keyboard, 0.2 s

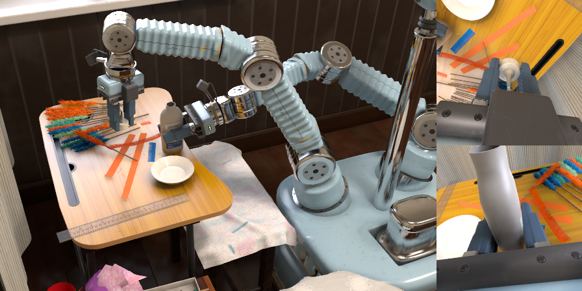R -126 831 1160, -91 21 -36, -37 0 93, 34. L -216 725 1055, -7 100 -3, -74 -7 -67, 29. Camera 894, 1 60 80, 100 -1 0

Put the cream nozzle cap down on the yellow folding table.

R> x4 L> a26 f25 s28 e4 j1 x29
